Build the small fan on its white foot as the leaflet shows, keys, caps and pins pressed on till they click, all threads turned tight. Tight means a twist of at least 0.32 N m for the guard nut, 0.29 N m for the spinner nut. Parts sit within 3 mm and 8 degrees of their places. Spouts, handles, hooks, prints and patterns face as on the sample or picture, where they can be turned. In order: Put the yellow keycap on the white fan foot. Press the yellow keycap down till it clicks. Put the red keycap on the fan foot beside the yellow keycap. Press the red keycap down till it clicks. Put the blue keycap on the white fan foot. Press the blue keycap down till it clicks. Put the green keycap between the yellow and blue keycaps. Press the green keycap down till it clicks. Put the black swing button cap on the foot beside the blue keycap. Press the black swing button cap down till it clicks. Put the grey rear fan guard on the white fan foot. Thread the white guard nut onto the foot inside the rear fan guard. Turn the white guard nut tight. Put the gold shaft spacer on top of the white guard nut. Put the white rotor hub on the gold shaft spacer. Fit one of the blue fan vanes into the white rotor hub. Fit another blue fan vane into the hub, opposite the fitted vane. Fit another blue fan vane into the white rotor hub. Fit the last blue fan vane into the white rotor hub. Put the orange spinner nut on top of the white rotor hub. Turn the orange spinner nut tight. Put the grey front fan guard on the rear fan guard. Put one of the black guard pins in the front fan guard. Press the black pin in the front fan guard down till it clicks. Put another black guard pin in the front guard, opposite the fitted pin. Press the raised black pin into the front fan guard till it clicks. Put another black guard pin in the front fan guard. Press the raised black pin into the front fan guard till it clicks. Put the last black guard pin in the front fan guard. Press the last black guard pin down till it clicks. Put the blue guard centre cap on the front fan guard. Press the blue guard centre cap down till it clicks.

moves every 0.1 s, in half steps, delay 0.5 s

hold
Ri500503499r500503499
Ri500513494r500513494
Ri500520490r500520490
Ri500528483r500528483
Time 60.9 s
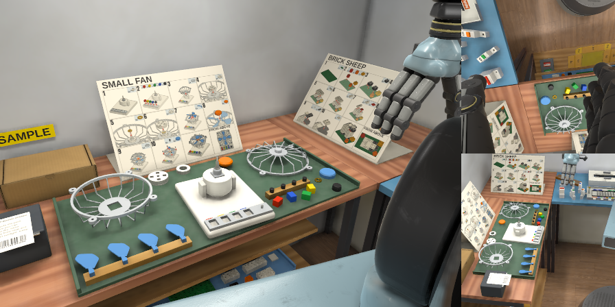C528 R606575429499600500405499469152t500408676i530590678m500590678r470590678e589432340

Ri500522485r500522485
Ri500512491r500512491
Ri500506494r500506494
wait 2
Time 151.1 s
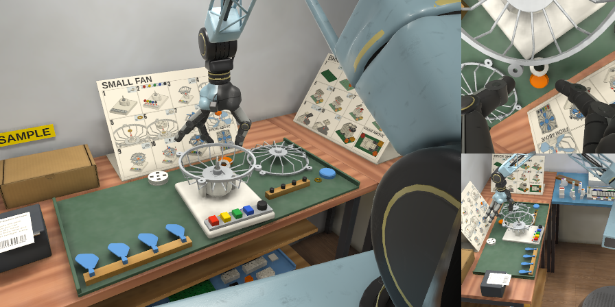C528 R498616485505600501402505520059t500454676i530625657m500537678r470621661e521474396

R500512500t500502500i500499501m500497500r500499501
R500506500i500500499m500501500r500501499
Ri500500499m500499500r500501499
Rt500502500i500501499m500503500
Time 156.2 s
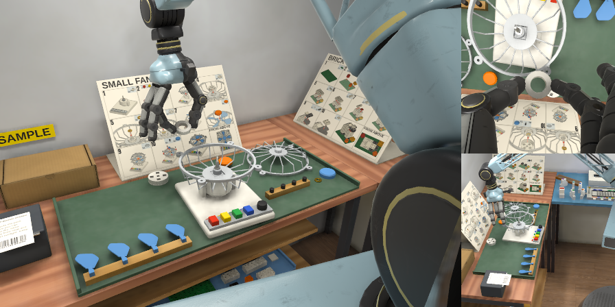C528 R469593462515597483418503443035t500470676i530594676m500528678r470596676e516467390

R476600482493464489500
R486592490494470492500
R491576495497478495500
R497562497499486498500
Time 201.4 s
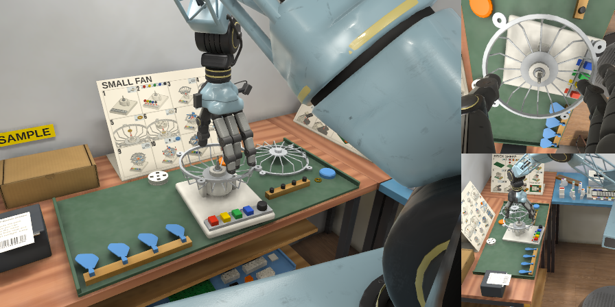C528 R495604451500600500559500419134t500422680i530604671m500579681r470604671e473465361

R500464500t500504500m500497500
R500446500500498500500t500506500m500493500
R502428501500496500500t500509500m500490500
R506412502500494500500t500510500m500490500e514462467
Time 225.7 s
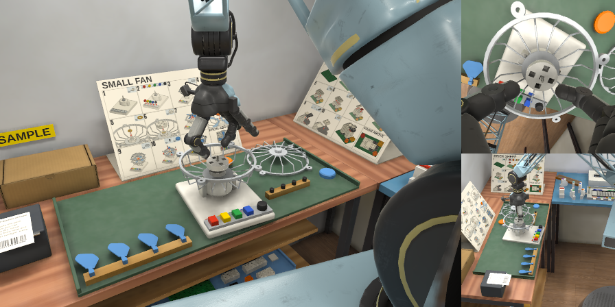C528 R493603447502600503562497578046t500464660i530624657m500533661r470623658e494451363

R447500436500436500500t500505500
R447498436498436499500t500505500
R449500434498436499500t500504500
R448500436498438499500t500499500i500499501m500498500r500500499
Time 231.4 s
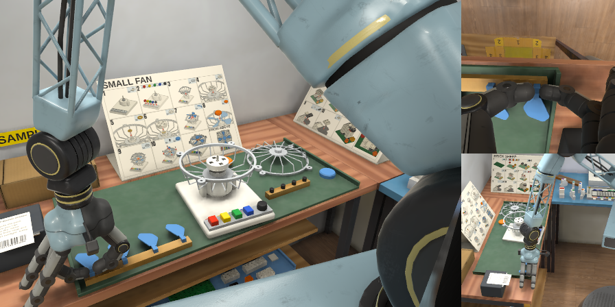C528 R434637378499600500413499451005t500483657i530610669m500512659r470612668e476461359

R540416548502454501500
R550430561502452501500
R555444567500454500500
R561456573500454500500
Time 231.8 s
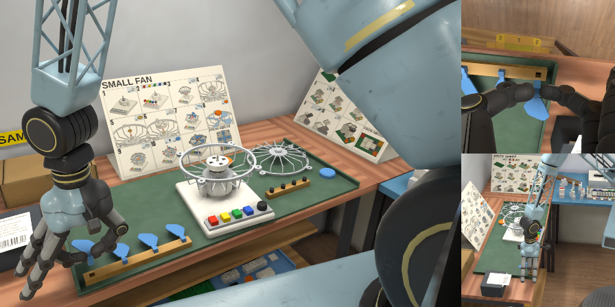C528 R435625379499600500418499443005t500483657i530610669m500512659r470612668e483454357

R564466578500454500500e580494531
R565476581500454500500
R567482583500452500500
R570488586500452500500
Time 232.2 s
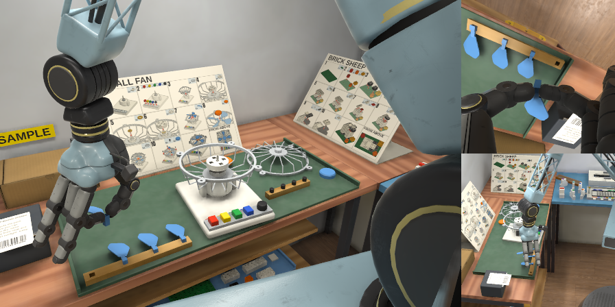C528 R444609389498600501441499419005t500483657i530607671m500511659r470610669e502444360

R572494585499452502500
R570498584501452502500
R570500584502452501500
R570500586500452500500
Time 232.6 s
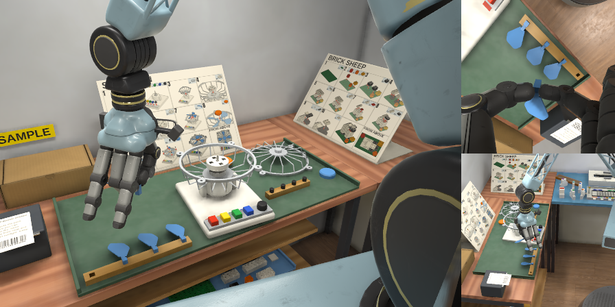C528 R457602405497600500471499404005t500483657i530607671m500511659r470610669e519442366

R568500586500452500500
R567502581499454502500
R561504573499460502500
R549516559500470500500
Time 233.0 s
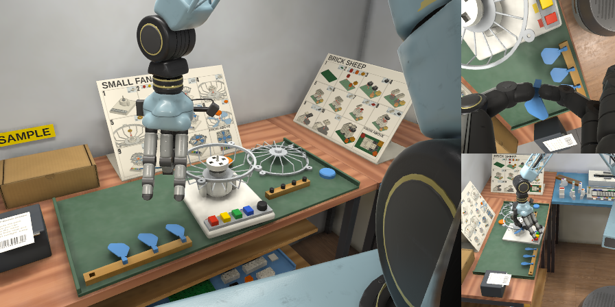C528 R471601423496600498506499400005t500483657i530607671m500511659r470610669e536446375

R535526542502480501500
R518528522502488501500
R508522509
R499512502
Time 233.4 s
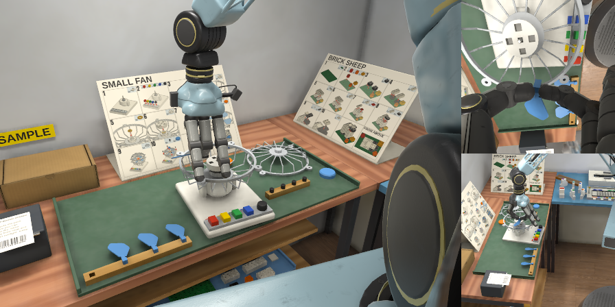C528 R485601440496600496539498408005t500483657i530607671m500511659r470609669e551454384

hold
hold
R500500500
hold
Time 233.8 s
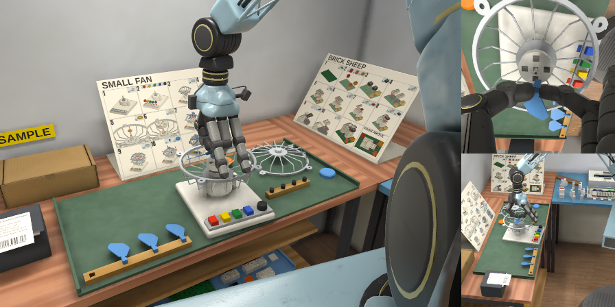C528 R492606447496600496551499414005t500483657i530607671m500511659r470609669e559461389

R498504499501500504500
R496508501501500509500e528510504
R498508501501500509500e533516508
R501508502e527514508
R498504499501500502500e515508505
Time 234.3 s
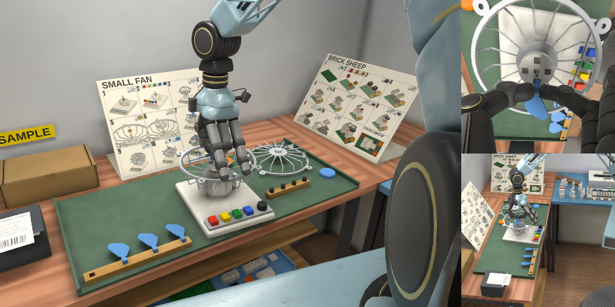C528 R492607448496600496551499414005t500483657i530607671m500511659r470609669e558462390

R499504498e506504502
R499504498
R497504497
R498506499
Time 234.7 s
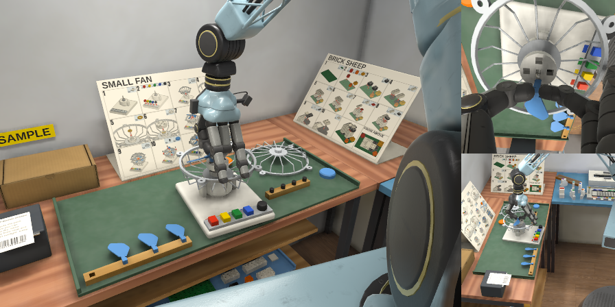C528 R491608448491600497551502414005t500483657i530607671m500511659r470609669e562463391

R500506500
hold
R500502500
hold
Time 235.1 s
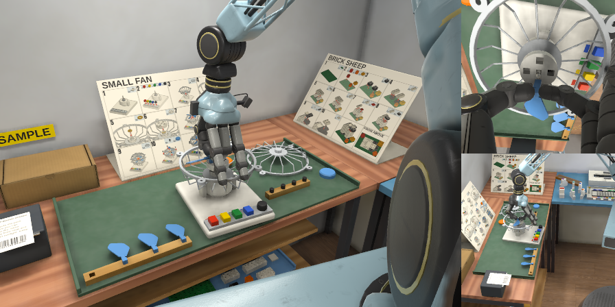C528 R491609448491600498551503414004t500483657i530607671m500511659r470609669e564465391

hold
R501504498m500497499
R503508497i500505497r500503498
R503510497i500506495m500498500r500504497
R502508499t500502500i500507495r500505496
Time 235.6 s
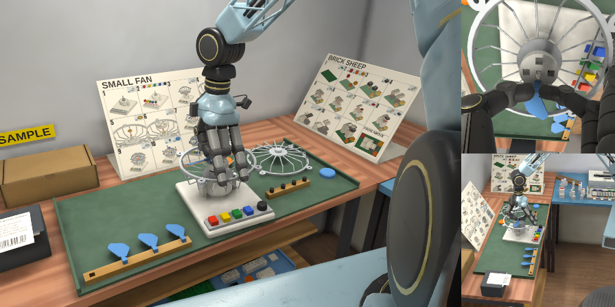C528 R490610448491600497551502414004t500483657i530607671m500511659r470609669e563465392

R500504500t500501500i500505496m500498499r500505496
Ri500501499m500498499r500506495
Ri500502498r500507494
Ri500501499r500507494
Ri500501499m500499499r500505496
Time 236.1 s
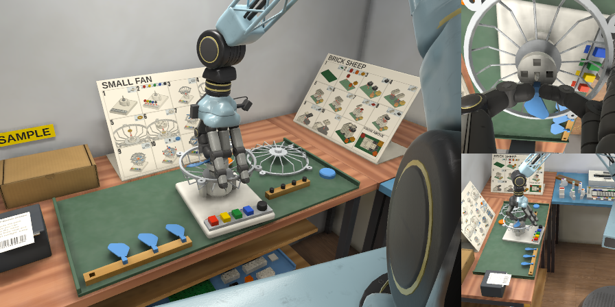C528 R491611447491600497551502414005t500483657i530610669m500511660r470611668e563466392

Ri500499501m500499500r500502499
R500498500t500499500m500501500r500500501
Ri500499501r500499500
Rt500498500m500501500r500499500
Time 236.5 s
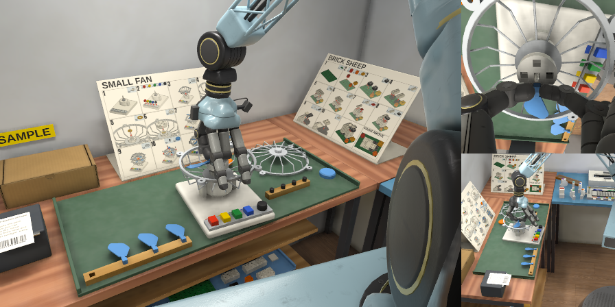C528 R491612447491600498551503414005t500483657i530615665m500511661r470612667e563466392

Rm500501500r500503498
Rt500496500m500503500
Rt500496500i500504497m500506499r500508494
Rt500497500i500507494r500507495
Rt500499500i500508493
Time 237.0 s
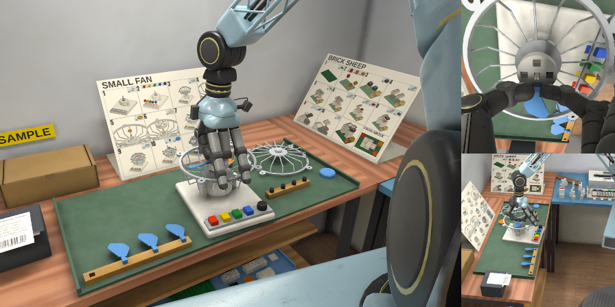C528 R491611447491600498551503414007t500483657i530614665m500512661r470609670e563466392

Ri500507494r500512490
Rr500509492
Rr500509492
Ri500501499
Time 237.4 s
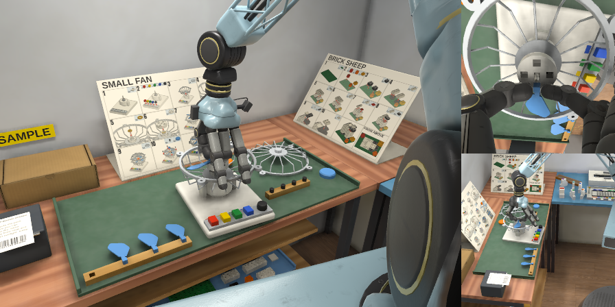C528 R491611447491600498551503414012t500480658i530615665m500515661r470610669e563466392

hold
Rr500503497
Rr500503497
R500498500
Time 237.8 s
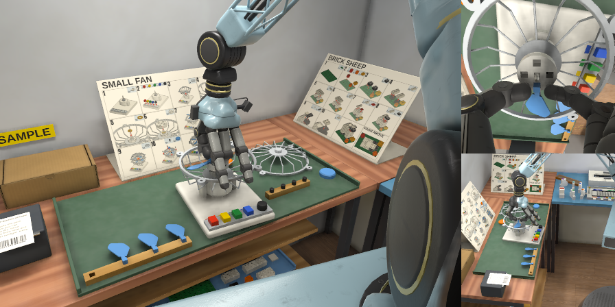C528 R491611447491600498551503414017t500478657i530623658m500519660r470617664e563466392

R500488500r500506494
R501474498t500499500m500501500
R494458492500506500500
R486450479500512500500
R469460457499526498500
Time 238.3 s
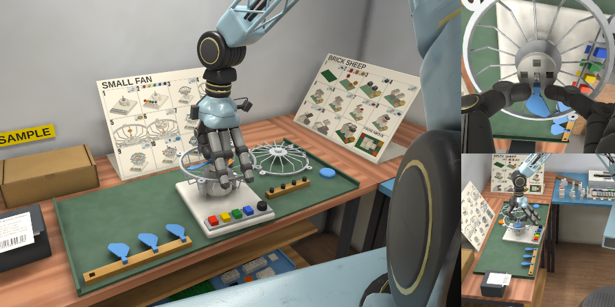C528 R491611447491600498551503414017t500478657i530624657m500519660r470618663e563466392

R455478434499538498500
R445492420499546498500
R442496415499550498500
R444500418499552498500
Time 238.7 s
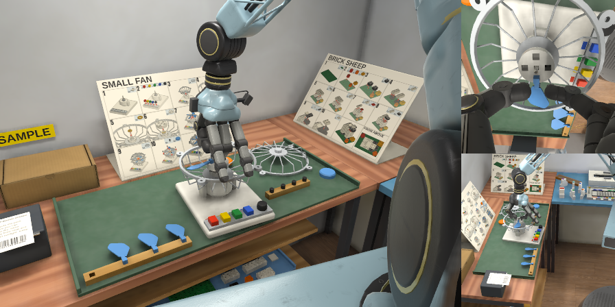C528 R490605446491600498548503412018t500478657i530624657m500519660r470619662e564463390

R444502418499552498500
R444504418499552498500
R444506418497552497500
R445512420497552497500
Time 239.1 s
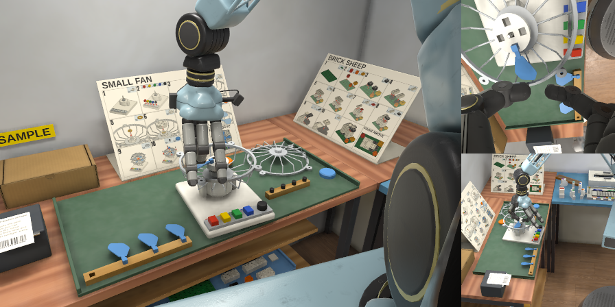C528 R481601433492600500522502403019t500478657i530624657m500520660r470619662e554452382

R445518420497552497500
R447526421497552497500
R448534425496552499500
R452548431496552499500
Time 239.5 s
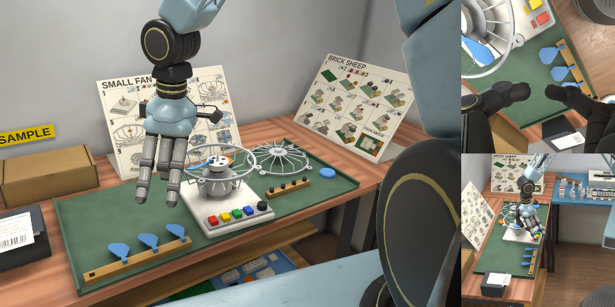C528 R469602416494600502484501401019t500478657i530624657m500520660r470619662e537444373

R458560439496550499500
R467568452496546499500
R475570465498542501500
R486564479498532501500
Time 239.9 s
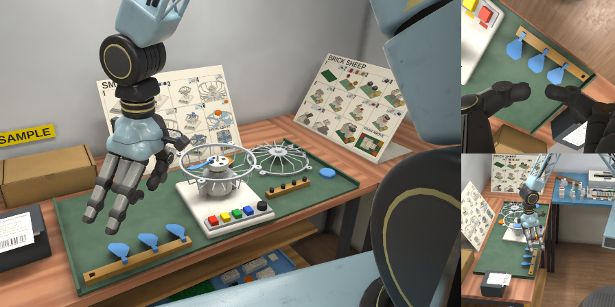C528 R458606399498600502449500414019t500478657i530624657m500520660r470619662e520442366

R493552489500522500500
R497538497500512500500
R499522498500506500500
R501510498
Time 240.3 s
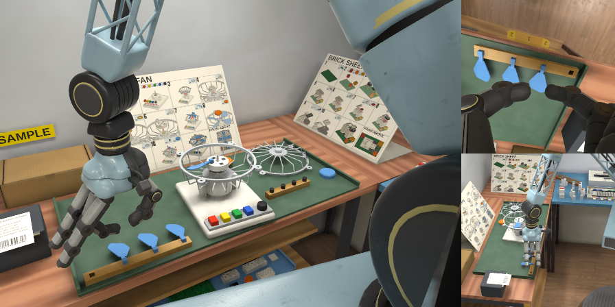C528 R450619388499600500422499437019t500478657i530624657m500520660r470619662e502446363

hold
hold
hold
R501510504
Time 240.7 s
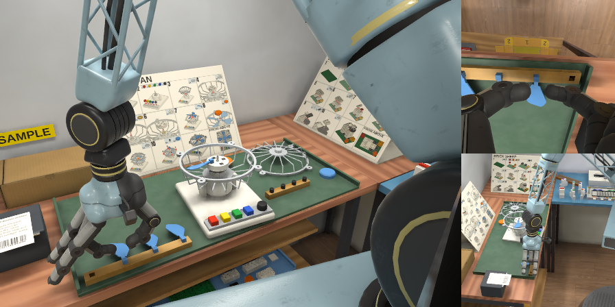C528 R448629385499600499414499450019t500478657i530624657m500520660r470619662e492453364

R501520504
R501532504
R500536500
R500528500
R500518500
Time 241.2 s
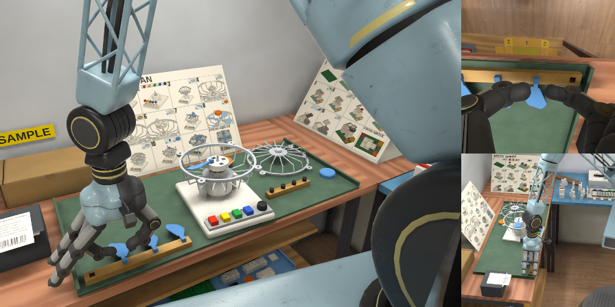C528 R448630385499600499413499450019t500478657i530624657m500520660r470619662e491454365

hold
hold
Rt500502501m500499501
R501502498499502502500t500505501m500496501
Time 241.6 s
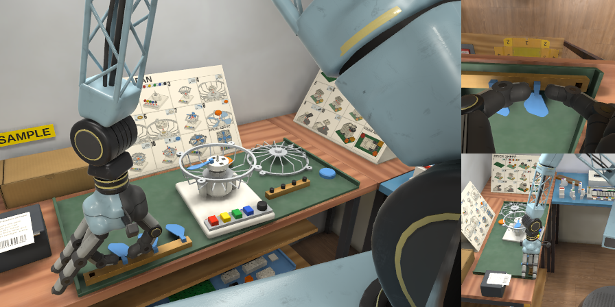C528 R448636386499600499414499450019t500478657i530624657m500520660r470619662e488458367

hold
R500502500500500500500m500495500
Rt500503500m500495500
Rt500503500m500495500
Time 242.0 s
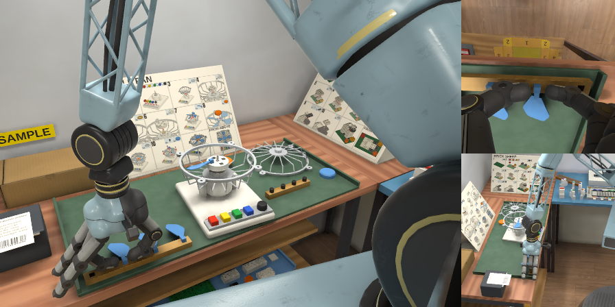C528 R448637386499600500414499450018t500478657i530624657m500519660r470619662e486460368

Rt500498500m500495500
Rt500499500m500499499
Rt500501499i500495504m500497498r500503497
Ri500493506r500499500
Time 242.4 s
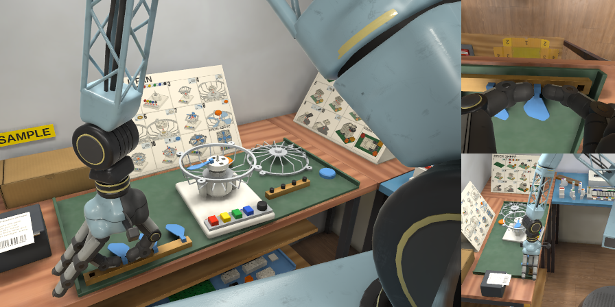C528 R448637386499600500413499450009t500482658i530624657m500515660r470619662e487459368

Ri500492506m500497499r500498502
Rt500502500i500492506r500499501
Ri500492506r500500499
hold
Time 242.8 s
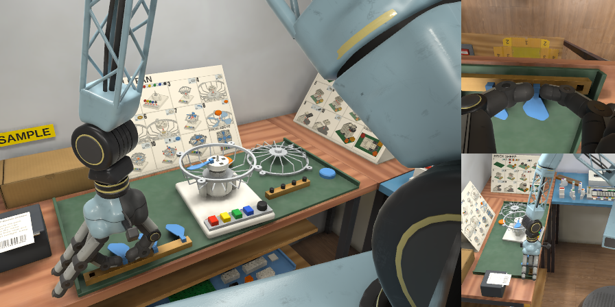C528 R448637386499600500413499450007t500482657i530624657m500512660r470619662e487460368

Ri500493505r500499500
Rt500502499i500493504m500496498r500493505
R500494500i500494504r500492505
R500484500t500503499i500494503r500492505
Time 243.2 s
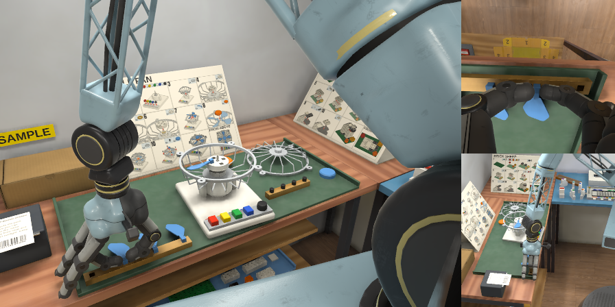C528 R448637386499600500413499450006t500483657i530615664m500512659r470615665e487460368

R502468501500504500500i500495503r500494503
R504452501500508500500i500496502r500494503
R506434506500518500500i500497501
R512420514499528502500
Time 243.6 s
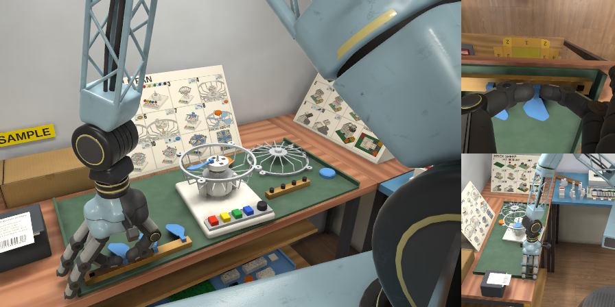C528 R448637386499600500413499450005t500483657i530607670m500512660r470611668e487460368

R522414530499538502500
R535418544500544500500
R541430557500548500500
R549440565502548501500e538468478
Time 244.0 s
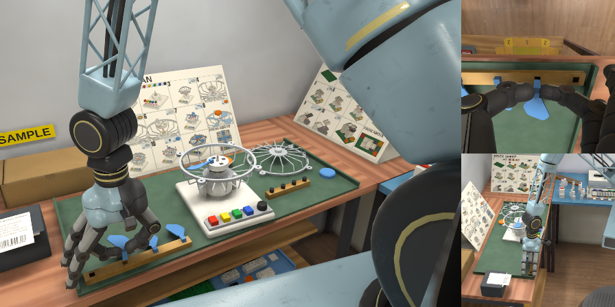C528 R449630386499600500411499454005t500483657i530602673m500512659r470602672e490455365

R554452575502548501500
R556464578501548498500
R558474578501548498500
R561480581502548499500
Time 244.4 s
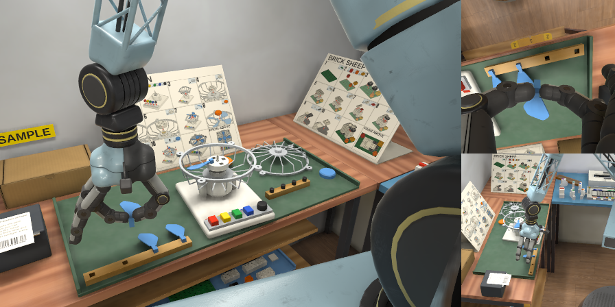C528 R454613393498600501402498480005t500483657i530600673m500512659r470601673e501444359

R561486581502548499500
R560490583502548501500
R560496583502546499500
R563498582502546499500
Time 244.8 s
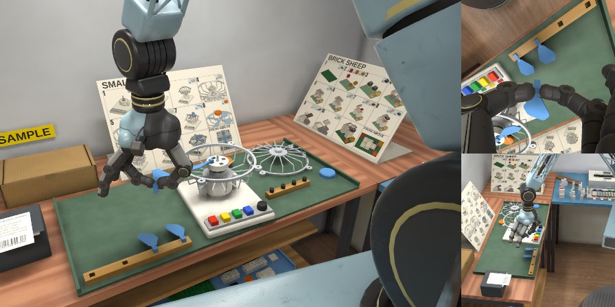C528 R465604409499600502401498515005t500483657i530600673m500512659r470601673e509439357

R560498583502548499500
R560500583501548498500
R558502578501544498500
R552506570502538499500
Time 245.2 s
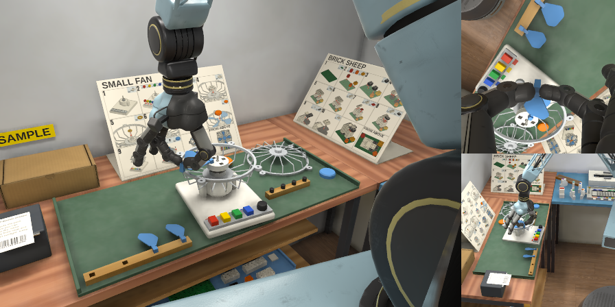C528 R477601426500600504412498548005t500484657i530600673m500512659r470601673e513440360

R540518554502528499500
R527526535502518501500
R513528519
R506520508
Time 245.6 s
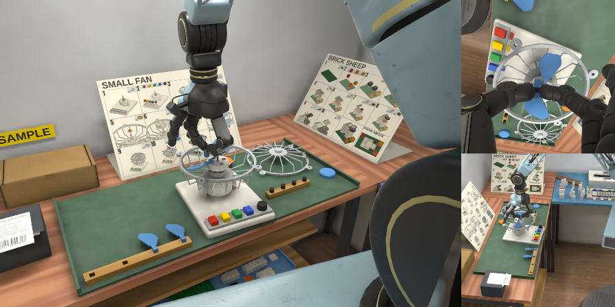C528 R490601443502600503434499575005t500484657i530600673m500512659r470601673e514444366

R502510501501500498500
hold
hold
R501504496507494498500
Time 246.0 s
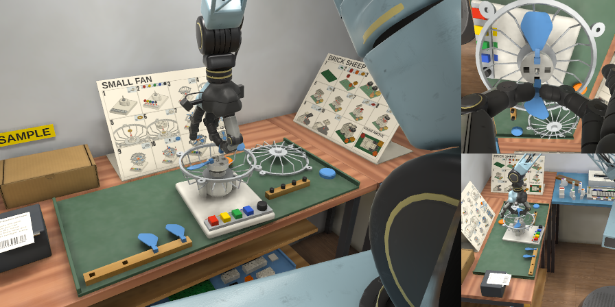C528 R498605453503600504449498586005t500484657i530600673m500512659r470601673e514449373

R502508494512490495500
R500510494510492495500
R501508498
R504506501
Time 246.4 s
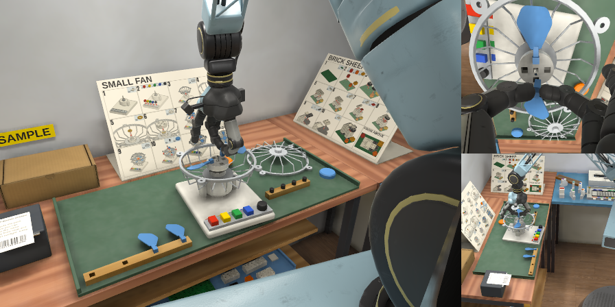C528 R498607453504600504449499586005t500484657i530600673m500512659r470601673e514451375

R502504501
R502504501
hold
R502504501
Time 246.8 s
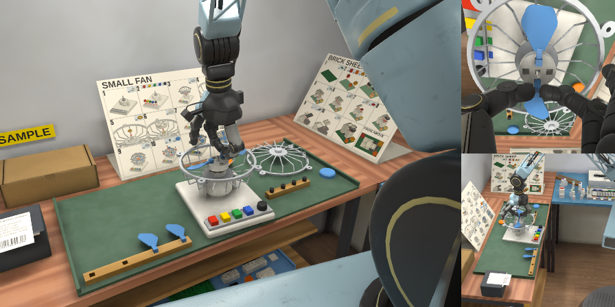C528 R498608453506599510445495583005t500484657i530600673m500512659r470601673e511450373

R500504500
hold
R500504500
hold
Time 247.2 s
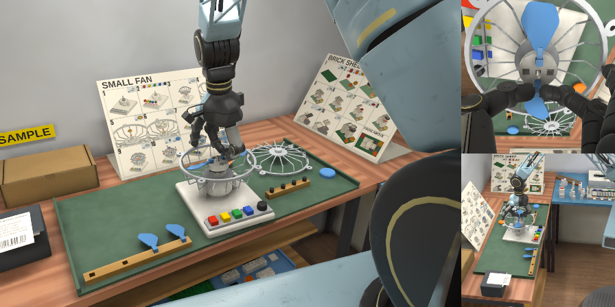C528 R499609453506599510445495583005t500484657i530600673m500512659r470601673e511451373

hold
hold
hold
hold
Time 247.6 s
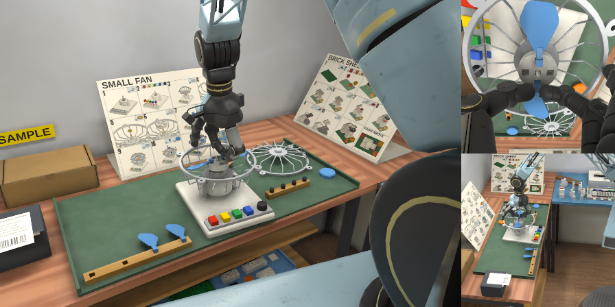C528 R499610453506599510445495583005t500484657i530601673m500512659r470601673e511451374

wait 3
R499504502
R497508503t500502499i500501500m500497499r500502499
R497510503t500501500i500504498m500498500r500505498
R499510502i500506497r500507496
Ri500507496r500507496
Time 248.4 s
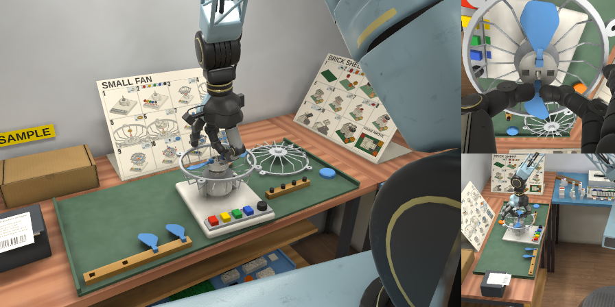C528 R499610453506599510445495583005t500484657i530601673m500512659r470601673e511451374

Ri500507496m500498499r500507496
Ri500506496r500506496
Rt500501500i500505497r500505497
Ri500504497m500499499r500504497
